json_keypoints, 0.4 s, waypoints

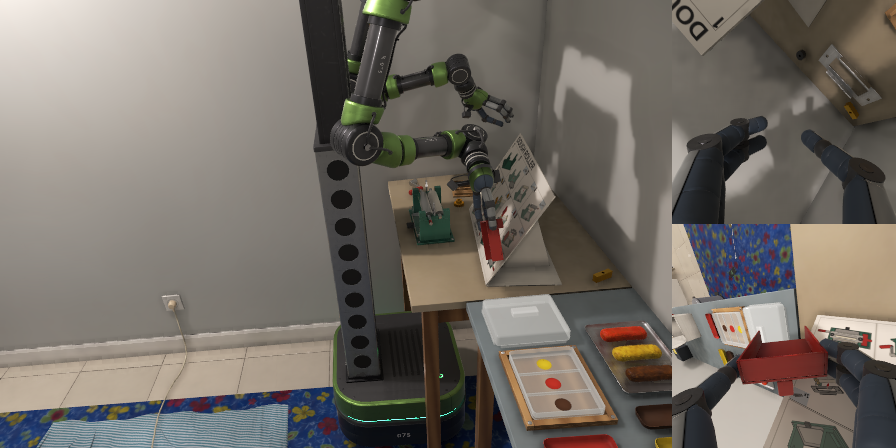R 252 -313 984, 6 -53 -85, 5 85 -52, 78, tips 0 -49 145, 12 46 146, -12 46 147. L 427 204 1065, 75 -24 -62, -27 74 -62, 37, tips 0 28 145, 12 -26 147, -12 -26 146. Base. Camera -43 -1403 1659, -7 86 -50, 99 1 -12
{"right": {"points": [244.9, -250.0, 1086.3, 249.7, -354.7, 1010.1, 254.2, -271.3, 958.8], "thumb": [0.0, -48.9, 145.0], "index": [11.5, 46.1, 146.5], "middle": [-11.5, 46.4, 146.6]}, "left": {"points": [337.0, 233.6, 1138.4, 419.3, 225.3, 1047.0, 434.5, 183.5, 1082.1], "thumb": [0.0, 27.6, 145.1], "index": [11.5, -26.2, 146.8], "middle": [-11.5, -26.1, 146.3]}, "base": [0.0, 0.0, 0.000]}

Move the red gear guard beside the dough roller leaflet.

{"right": {"points": [192.2, -216.1, 1046.8, 192.8, -268.6, 931.2, 193.4, -186.0, 923.4], "thumb": [0.0, -25.8, 142.5], "index": [11.5, 25.1, 144.5], "middle": [-11.5, 26.4, 144.6]}, "left": {"points": [337.1, 233.6, 1138.4, 419.4, 225.3, 1047.0, 434.6, 183.5, 1082.1], "thumb": [0.0, 26.9, 145.1], "index": [11.5, -25.7, 146.3], "middle": [-11.5, -26.2, 146.3]}, "base": [0.0, 0.1, 0.000]}
